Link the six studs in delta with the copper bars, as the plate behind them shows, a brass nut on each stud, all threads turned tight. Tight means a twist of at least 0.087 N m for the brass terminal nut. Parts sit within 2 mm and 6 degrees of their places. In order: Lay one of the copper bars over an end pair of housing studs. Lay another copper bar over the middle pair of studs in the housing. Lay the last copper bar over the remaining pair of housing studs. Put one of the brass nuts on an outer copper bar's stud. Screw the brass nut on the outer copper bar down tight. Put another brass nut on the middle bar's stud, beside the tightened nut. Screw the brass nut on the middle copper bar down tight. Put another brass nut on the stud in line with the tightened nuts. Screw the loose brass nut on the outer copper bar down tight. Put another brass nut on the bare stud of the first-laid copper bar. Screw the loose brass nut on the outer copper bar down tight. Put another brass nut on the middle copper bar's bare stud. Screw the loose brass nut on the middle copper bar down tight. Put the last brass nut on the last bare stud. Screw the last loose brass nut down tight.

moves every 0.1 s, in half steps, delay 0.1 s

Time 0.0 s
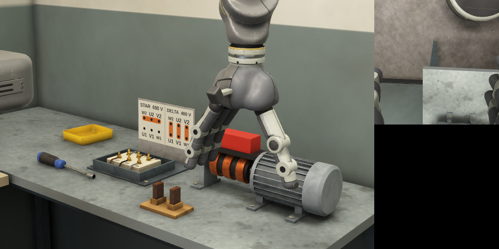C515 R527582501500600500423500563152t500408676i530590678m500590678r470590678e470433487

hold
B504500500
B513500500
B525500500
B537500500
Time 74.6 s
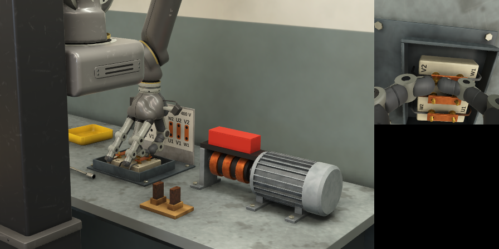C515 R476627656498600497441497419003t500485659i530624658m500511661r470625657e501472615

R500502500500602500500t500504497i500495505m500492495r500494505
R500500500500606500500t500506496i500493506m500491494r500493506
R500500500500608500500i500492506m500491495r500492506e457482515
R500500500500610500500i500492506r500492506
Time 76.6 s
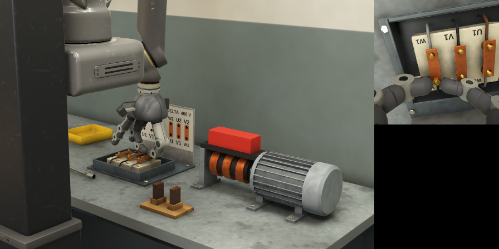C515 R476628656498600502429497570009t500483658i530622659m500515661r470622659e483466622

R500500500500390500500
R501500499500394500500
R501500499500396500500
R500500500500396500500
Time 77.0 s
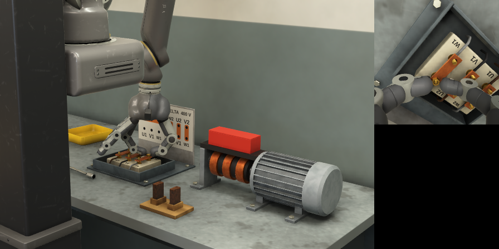C515 R476628656497600500402497483009t500483658i530624657m500515660r470624657e496469617

R500500500500396500500t500501500m500499500
R500500500500414500500t500505500m500495500
R500500500500444500500
R500500500500498500500t500505500m500495500
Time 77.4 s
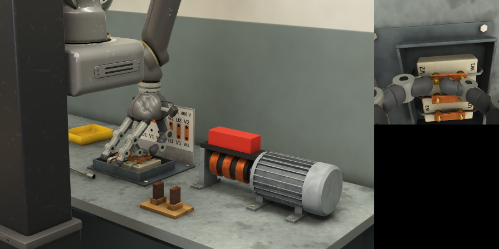C515 R476628656498600498433497426006t500484658i530624657m500513660r470624657e500472616

R499500499500562500500t500500499m500499499
R499500499500598500500t500502498i500498502m500496497r500498502
R499500499500606500500t500504496i500494505m500492495r500493506
R500500500500606500500t500505496i500493506m500492495r500493506
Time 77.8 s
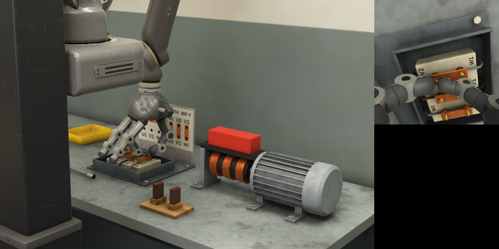C515 R476628656497600499408497461003t500485658i530623658m500511660r470623658e496470617

R500500500500608500500i500492506r500492506
R500500500500610500500t500506497i500492506m500491496r500492506
R501500499500610500500i500492506r500492506
R501500499500610500500i500492505r500492505
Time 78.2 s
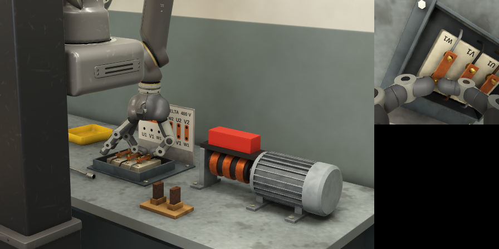C515 R476628656497600501406497533003t500485658i530615664m500511660r470615665e489467620

R501500499500610500500i500492505m500491495r500492505
R501500499500594500500t500503498i500498501m500495497r500498501
R501500499500566500500t500500499i500504498m500499500r500504497
R501500499500514500500t500498500i500506497m500501500r500506497
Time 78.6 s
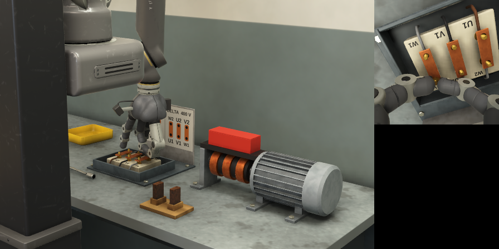C515 R476628657499600503460497591003t500485658i530607670m500511660r470606671e479465623

R501500499500446500500t500497500m500503500
R500500497500402500500i500501499
R500500500500388500500
R499500501500386500500i500505496m500501500r500505496
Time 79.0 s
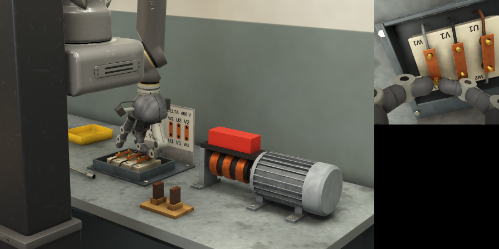C515 R476628656498600503436497577007t500483658i530612667m500514660r470612667e483465622

R500500500500388500500i500509493r500507495
R501500499500390500500i500509493r500508494
R500500500500392500500i500507494r500507494e535514488
R500500500500396500500i500505496
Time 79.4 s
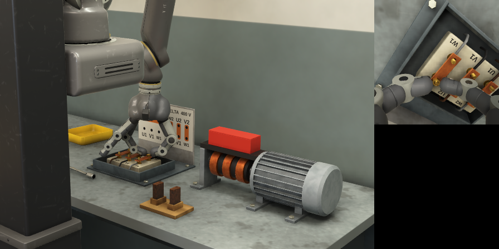C515 R476628656497600500400497499009t500483658i530619661m500514660r470619662e494469618

R500500500500398500500r500504496
R500500500500404500500t500505500m500494500e532516488
R500500500500430500500r500502498
R500500500500468500500t500505500m500494500
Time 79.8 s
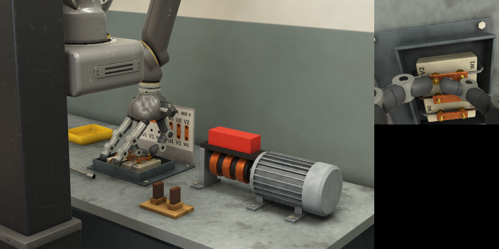C515 R476628656498600498430497428007t500483658i530625657m500513661r470623658e501472616

R497500500500532500500t500501499m500498499e475488510
R497500500500586500500t500502497i500498501m500495496r500497503
R499500501500604500500t500504496i500494505m500492494r500493506
R500500500500606500500t500506496i500493506m500491494r500493506
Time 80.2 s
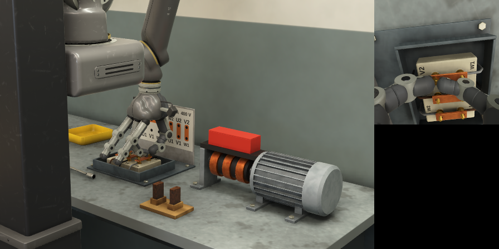C515 R476628656497600498419497442003t500485659i530624658m500511661r470624657e497470617

R501500501500610500500i500492506m500491495r500492506
R500500500500612500500i500492506r500492506
R501498499500612500500i500492506r500492506
R501500499500610500500i500492505r500492505
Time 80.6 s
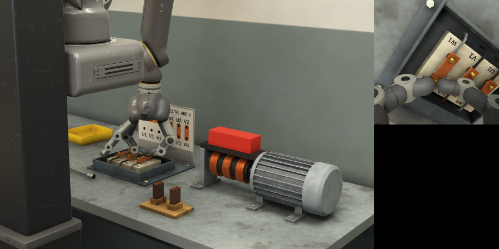C515 R476628656497600501403497522003t500485658i530614665m500511660r470615665e489467620

R501500499500610500500i500492505r500492505
R501500499500608500500t500505497m500492496
R501500499500582500500t500502499i500502499m500497498r500501500
R501500499500550500500t500499500i500505497m500501500r500505497
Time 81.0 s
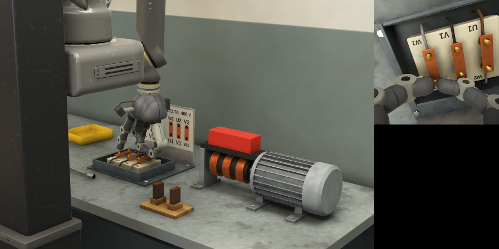C515 R476628657499600503453497588002t500485658i530606671m500511661r470605671e479465623

R501500499499522501500t500498500m500502500
Rt500496500m500503500
R500500500500500500500t500498500
Ri500503498m500503500r500502498
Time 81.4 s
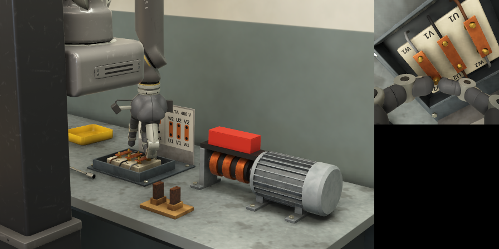C515 R476628656499600503475497597006t500483658i530610669m500513661r470610668e477465623

Ri500508494m500501500r500508494
R500500500500494500500i500511492r500511492
R501500499500456500500i500510492r500510492
R501500499500414500500i500507494r500506495
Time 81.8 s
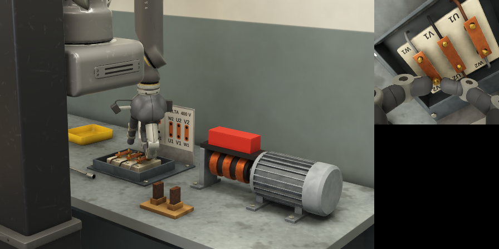C515 R476628656499600503469497595009t500483658i530619662m500515661r470619662e478465623

R500498500500394500500r500504496
R500498500500390500500
R500500500500390500500i500501499
R500502500500390500500
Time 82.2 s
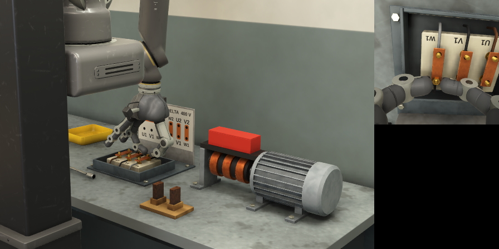C515 R476628656497600502415497552009t500482658i530624658m500515661r470623658e486466621

R501500499500392500500
R501500499500392500500
R500500500500394500500
R500500500500398500500t500503500m500497500
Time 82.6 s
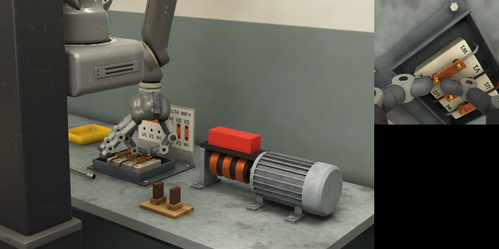C515 R476628656497600499408497460009t500482658i530624657m500515661r470624657e497471617

R500500500500420500500t500505500m500494500
R499500499500452500500t500505500
R499500499500512500500t500505500m500494500
R499500499500572500500t500501499m500497498
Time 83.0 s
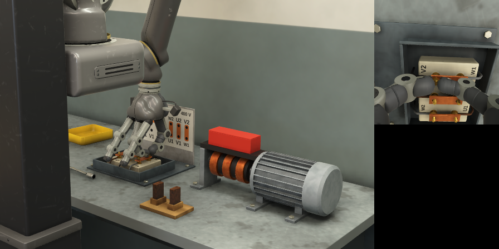C515 R476628656498600498439497421003t500485659i530624657m500511661r470624657e500472616

R499502499500600500500t500503497i500496504m500494496r500497503
R500502500500606500500t500505495i500493506m500491493r500493506
R500500500500606500500i500493506m500491494r500492506
R500500500500608500500i500492506r500492506
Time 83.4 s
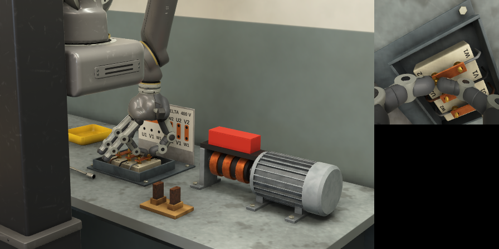C515 R476628656497600499403497476002t500485659i530621660m500511661r470622659e495469618

R500500500500610500500i500492506m500491495r500492506
R503498500500610500500i500492506r500492505
R503498500500608500500i500492505r500492505
R501498499500608500500t500505497i500493505r500492505
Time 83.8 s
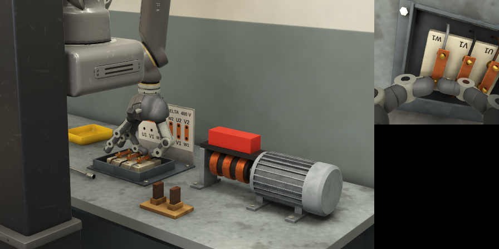C515 R476628656497600502418497557003t500485658i530612667m500511661r470611667e485466621

R501498499500590500500t500502499i500499501m500496498r500499501
R501498499500558500500t500499500i500505497m500500499r500505497
R501500499500500500500t500498500m500502500
R501500499500434500500t500496500m500503500
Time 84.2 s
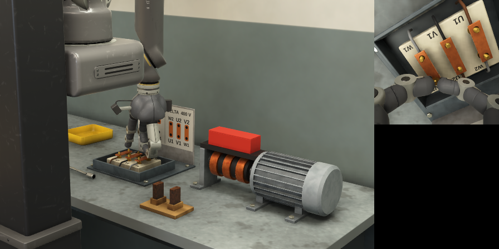C515 R476628657499600503471497596003t500485658i530609670m500511661r470607669e478465623

R501500499500396500500t500498500
R500500500500388500500i500502498m500503500r500502499e541508491
R499500501500388500500i500505496m500501499r500507495
R499500499500388500500i500506495r500510493
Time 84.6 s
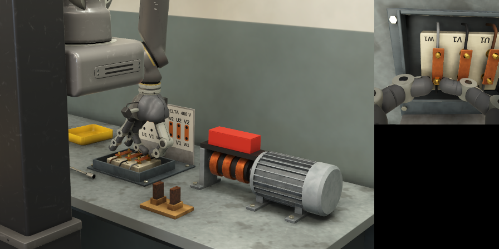C515 R476628656497600502418497557008t500483658i530612668m500514661r470612667e485466621

R500500497500390500500i500508494r500509493
R500500500500392500500r500506495
R500500500500396500500i500511490r500503497
R500500500500398500500i500508493r500502498
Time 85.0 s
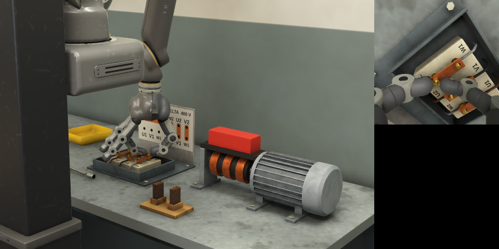C515 R476628656497600499407497465009t500483658i530617663m500514660r470623659e497470617

R501500501500410500500t500505500m500495500r500502498
R500500500500436500500
R500500500500478500500t500505500m500495500
R499500499500538500500t500500499m500499500
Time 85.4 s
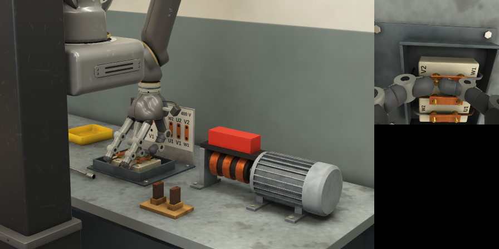C515 R476628656498600498441497419003t500485658i530622660m500512661r470625657e500472616

R499500499500582500500t500502498i500502498m500496497r500498502
R499500499500594500500t500503497i500498502m500493495r500494505
R500500500500596500500t500505497i500494505m500491495r500493506
R500498500500596500500i500491507m500492495r500492506
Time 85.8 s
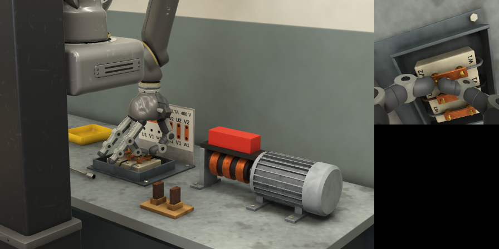C515 R476628656497600499410497457003t500485658i530621661m500511660r470623658e497470617

R500498500500596500500t500506497i500491507m500491495r500492506
R500498500500596500500i500493505r500492506
R501498501500594500500i500495503r500492505
R501500501500594500500r500492505
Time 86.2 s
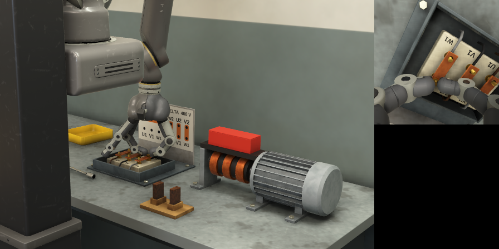C515 R476628656497600501405497531003t500485658i530611668m500511660r470613666e489467620

R501498501500586500500t500503498m500494497r500497502
R503498500500560500500t500501500i500502499m500499500r500504498
R501500499500536500500t500499500m500501500
Rt500497500i500502499m500503500
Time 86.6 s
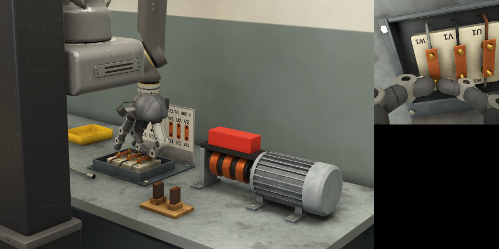C515 R476628656498600502440497580003t500485658i530609669m500511661r470609669e482465622

R500500500500502500500r500502499
Ri500502498m500503500r500503498
Ri500508494r500507494
R499500499500484500500i500509493m500501499r500509493
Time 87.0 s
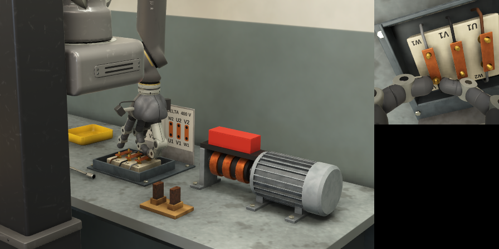C515 R476628656498600502446497584009t500483658i530611668m500515661r470614666e481465622

R500500497500444500500i500510492m500500499r500509493
R500500497500410500500i500506495r500506495
R501500499500400500500
R500500500500400500500i500503497r500501499
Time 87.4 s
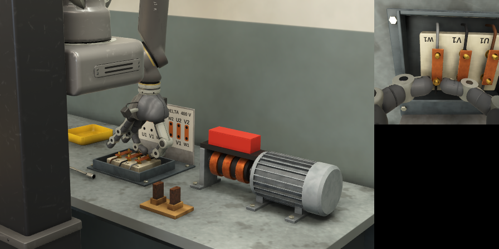C515 R476628656497600501413497549009t500483658i530622659m500515660r470623659e488467620

R500500500500400500500r500503497
R500500500500410500500t500505500m500495500r500503497
R500500500500436500500
R500500500500468500500t500505500m500495500
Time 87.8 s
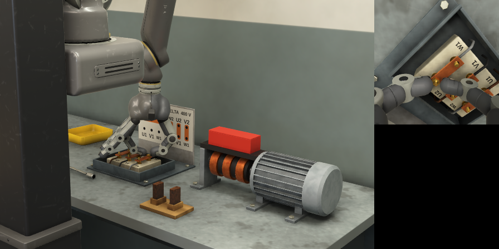C515 R476628656497600499402497480005t500485658i530621660m500513660r470622660e495469618

R500500500500506500500t500500499m500499500
R499500501500540500500t500504497i500502498m500492496r500502498
R499500501500570500500t500509493i500499501m500484489r500499501
R500500500500588500500t500515490i500495504m500477483r500495504
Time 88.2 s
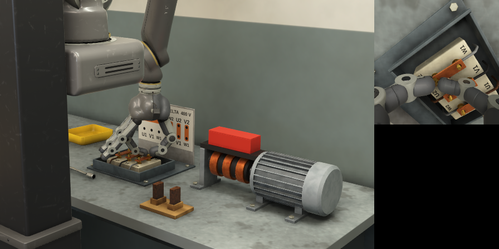C515 R476628656497600499401497485003t500485658i530621660m500511661r470621660e494469618

R500500500500592500500i500493506r500493506
R500498500500588500500t500515490i500492506m500476483r500492506
R500500500500586500500i500493505r500493505
R501500501500586500500i500496503r500495503
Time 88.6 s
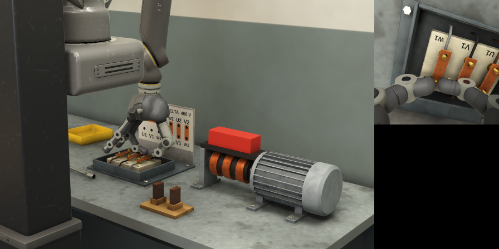C515 R476628656497600501414497551002t500486658i530613667m500512661r470614666e487467621

R503500500500584500500
R503500500500570500500
R501500499500538500500i500499500m500475482r500504498
hold
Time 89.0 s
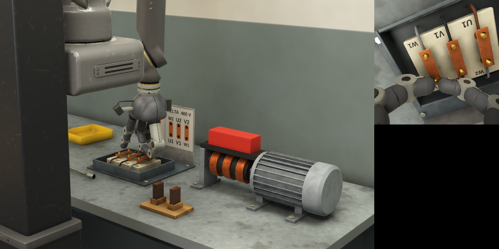C515 R476628656499600503463497593003t500486659i530609670m500512661r470603673e479465623

hold
Rt500513491i500497502m500478485
R499498499t500506497i500499501m500490495r500499500
Rt500499500i500501500m500501500r500498501
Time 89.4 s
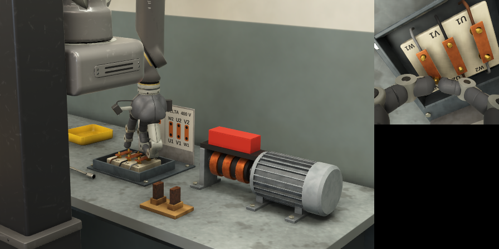C515 R476628656499600503464497593003t500486659i530606671m500512661r470608671e479465623

Rt500498500i500501499m500502500
Rt500496500m500504500r500499501
Rt500495500m500504500
Rt500497500i500509494r500508494
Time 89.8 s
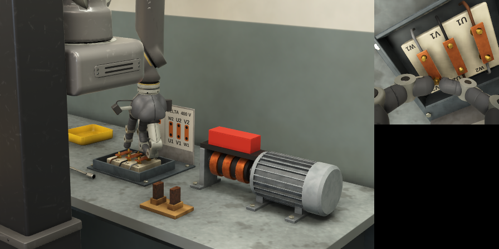C515 R476628656499600503464497593007t500484659i530606671m500514661r470606671e479465623

Rt500499499i500513491m500501499r500511492
R501494499t500499499i500513490m500501499r500515489
R503472494i500510492r500512491
R506444487
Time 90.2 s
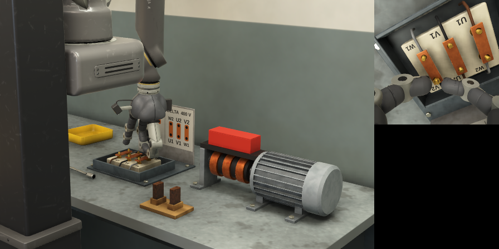C515 R476627656499600503464497593012t500481658i530617663m500517661r470616664e479464623

R521424473500494500500i500504497r500504496
R538418464500488500500
R556422462500482500500i500501499r500503497
R570428464499476501500r500505496
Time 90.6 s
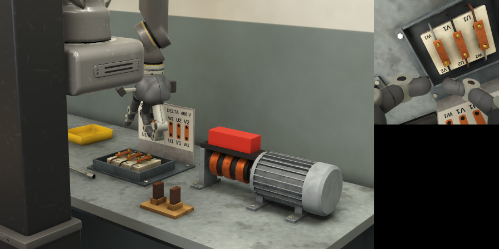C515 R481612651499600503460497591013t500481658i530623658m500517660r470621660e482451612

R579436469499472501500i500502498
R588444474499470501500r500503497
R594454477499470501500
R600462482500472500500i500503497
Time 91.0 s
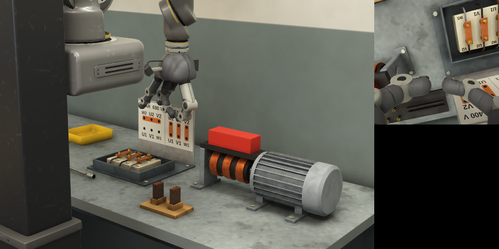C515 R497597644498600503441496581013t500481658i530623659m500517660r470625657e496441594

R604472486499474499500
R604480489499478499500
R606492493500486500500
R605504497500492500500
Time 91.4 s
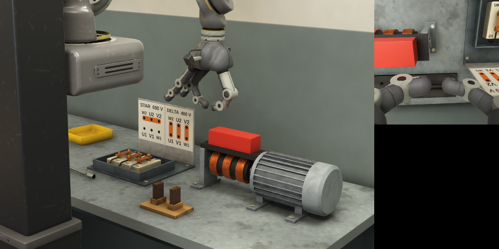C515 R523590640498600502425497566013t500481658i530623659m500517660r470625657e511443579

R605518500500496500500
R601530502
R594544504
R585558507
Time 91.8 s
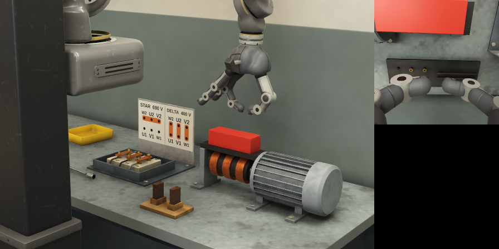C515 R546595639497600502423496564013t500481658i530623659m500517660r470625657e522454578

R574574507
R561584510
R544588508
R527584506
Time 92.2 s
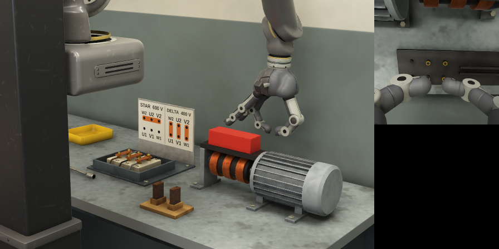C515 R560609640496600502424496564013t500481658i530623659m500517660r470625657e530468580

R512568505
R503548503
R501526501
hold
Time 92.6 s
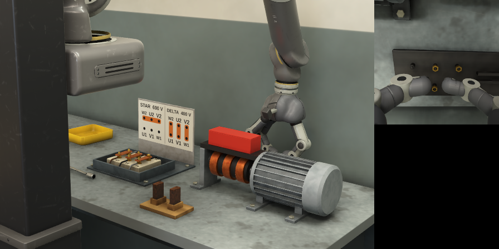C515 R565625641497600502424496564013t500481658i530623659m500517660r470625657e533481584

hold
hold
R497512500500498500500
R499526499
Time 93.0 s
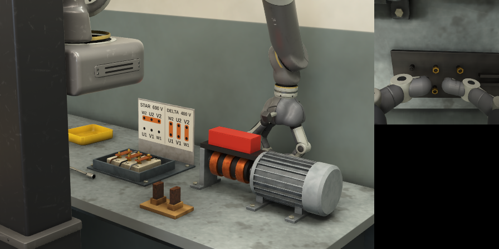C515 R565626641497600502424496564013t500481658i530623659m500517660r470625657e534482584

R500530500500498500500
R500524500
R500520500
R500516500
